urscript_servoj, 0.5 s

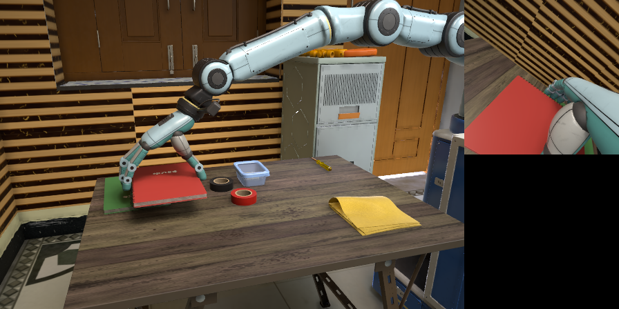R joints -94 69 4 38 -2 32 3, 168 1012 612, 0 0 -100, -3 100 0, 114, tips 19 -29 139, 25 139 139, 5 139 141, -15 138 137, -34 129 118. Camera -599 1057 911, 92 -25 -30, -26 -97 -1
servoj([-1.6377, 1.2043, 0.0769, 0.6546, -0.0370, 0.5643, 0.0597])
rq_move(0)
set_thumb([0.019, -0.029, 0.139])
set_index([0.025, 0.139, 0.139])
set_middle([0.005, 0.139, 0.141])
set_ring([-0.015, 0.138, 0.137])
set_little([-0.034, 0.129, 0.118])

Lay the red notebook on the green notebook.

servoj([-1.5328, 1.4381, -0.0488, 0.4030, 0.0778, 0.7121, -0.1252])
set_thumb([0.016, -0.004, 0.146])
set_index([0.024, 0.122, 0.145])
set_middle([0.005, 0.126, 0.144])
set_ring([-0.014, 0.129, 0.140])
